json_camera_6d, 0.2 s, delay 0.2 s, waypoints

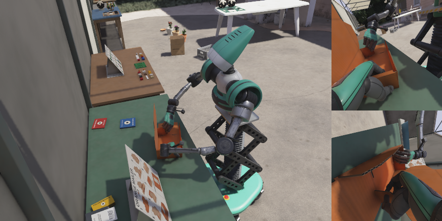R -9 152 1827, -52 80 29, 24 47 -85, 0, tips 16 34 107, 20 48 107, 6 45 63, -10 43 56, -22 42 51. L 73 276 1625, 43 65 63, 16 63 -76, 4, tips 18 -32 124, 21 -50 124, 5 -52 124, -12 -53 122, -28 -65 109. Base. Camera 1122, -8 -85 -53
{"right": {"position": [-0.009, 0.152, 1.827], "rotation": [0.819, 0.376, 0.434, 0.237, 0.467, -0.852], "gripper": 0.000, "thumb": [0.016, 0.034, 0.107], "index": [0.020, 0.048, 0.107], "middle": [0.006, 0.045, 0.063], "ring": [-0.010, 0.043, 0.056], "little": [-0.022, 0.042, 0.051]}, "left": {"position": [0.073, 0.276, 1.625], "rotation": [0.889, -0.425, -0.170, 0.157, 0.631, -0.760], "gripper": 0.004, "thumb": [0.018, -0.032, 0.124], "index": [0.021, -0.050, 0.124], "middle": [0.005, -0.052, 0.124], "ring": [-0.012, -0.053, 0.122], "little": [-0.028, -0.065, 0.109]}, "base": [0.000, 0.000, 0.000]}

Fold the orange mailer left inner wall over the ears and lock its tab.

{"right": {"position": [0.000, 0.152, 1.834], "rotation": [0.799, 0.321, 0.509, 0.348, 0.443, -0.826], "gripper": 0.000, "thumb": [0.018, 0.049, 0.097], "index": [0.025, 0.029, 0.088], "middle": [0.006, 0.045, 0.063], "ring": [-0.010, 0.043, 0.056], "little": [-0.022, 0.042, 0.051]}, "left": {"position": [0.110, 0.265, 1.641], "rotation": [0.868, -0.491, -0.078, 0.279, 0.611, -0.741], "gripper": 0.000, "thumb": [0.021, -0.071, 0.105], "index": [0.019, -0.032, 0.115], "middle": [0.005, -0.043, 0.119], "ring": [-0.012, -0.049, 0.120], "little": [-0.027, -0.065, 0.109]}, "base": [0.000, 0.000, -0.001]}
